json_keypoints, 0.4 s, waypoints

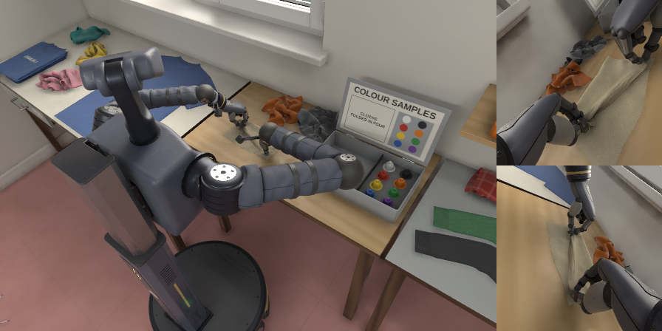R 461 -46 24, 1 1 -100, 75 66 1, 0, tips 15 41 123, 16 55 124, 7 45 63, -10 43 56, -22 42 51. L 526 139 22, 1 -1 -100, -83 56 -2, 0, tips 17 -49 120, 23 -55 125, 5 -54 124, -10 -43 56, -22 -41 51. Base. Camera -259 -649 1006, 47 47 -75, 61 -79 -11
{"right": {"points": [459.2, -46.7, 144.4, 453.1, -52.5, 24.3, 468.0, -39.3, 24.5], "thumb": [15.3, 41.3, 122.8], "index": [16.4, 54.6, 124.0], "middle": [6.6, 45.5, 62.6], "ring": [-9.9, 43.0, 55.7], "little": [-21.9, 41.6, 50.9]}, "left": {"points": [524.5, 140.6, 141.8, 517.7, 144.6, 21.7, 534.3, 133.5, 22.0], "thumb": [17.2, -49.3, 120.2], "index": [22.8, -55.4, 124.6], "middle": [5.1, -54.2, 124.1], "ring": [-10.1, -43.2, 56.1], "little": [-21.7, -41.4, 51.3]}, "base": [0.0, 0.0, 0.000]}

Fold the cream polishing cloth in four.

{"right": {"points": [459.4, -47.1, 138.4, 451.5, -53.8, 18.4, 466.4, -40.5, 18.4], "thumb": [18.7, 63.8, 112.4], "index": [21.1, 32.3, 112.7], "middle": [6.6, 44.7, 63.2], "ring": [-10.0, 43.2, 55.6], "little": [-21.5, 41.6, 50.8]}, "left": {"points": [523.3, 140.8, 135.8, 517.5, 144.5, 15.6, 534.5, 133.7, 16.1], "thumb": [18.1, -64.0, 112.7], "index": [20.9, -44.7, 120.3], "middle": [5.1, -44.4, 118.5], "ring": [-10.7, -42.7, 56.4], "little": [-21.3, -41.3, 51.3]}}
